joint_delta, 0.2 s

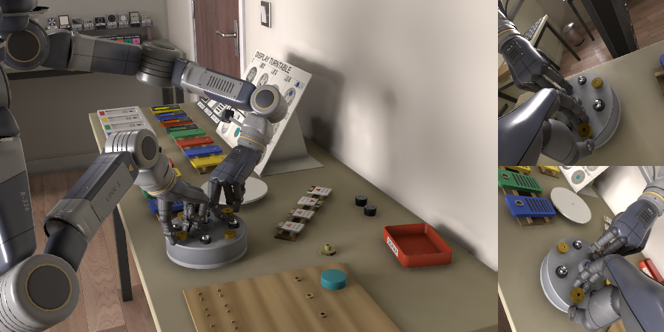R joints 56 37 -100 119 27 -73 18, 373 -39 65, -1 -1 -100, 75 66 -1, 26, tips 15 25 124, 24 67 126, 6 66 124, -10 43 56, -22 42 51. L joints 14 74 -92 52 114 -90 -110, 475 47 65, 0 0 -100, 82 57 0, 25, tips 16 -25 124, 24 -66 126, 6 -66 125, -10 -43 56, -22 -42 50. Torso joints 587. Base. Camera 345 -1062 596, 15 92 -36, 99 -17 -2

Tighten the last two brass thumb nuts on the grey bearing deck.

R483607524439755594246501t500499500i500502500m500500500r500499503l500499503 L599480498618485638713502t500499500i500497500m500498500r500501502l500501501 T501 B500500500
